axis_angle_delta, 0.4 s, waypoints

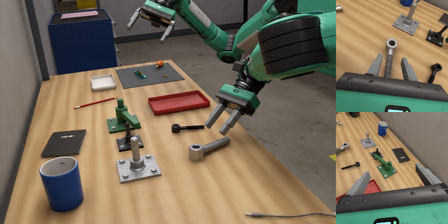R 532 -429 264, 68 54 -50, 73 -57 39, 110. L 477 -56 63, 79 20 -58, 25 -97 1, 46. Camera 881 685 480, -31 -86 -40, -93 37 -7

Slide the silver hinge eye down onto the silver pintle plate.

right position: 0.0 -0.1 0.0; rotation: -0.92 -0.36 0.18 0.1
left position: 2.2 0.9 -3.5; rotation: -0.50 -0.68 0.54 0.1; gripper: 4.0
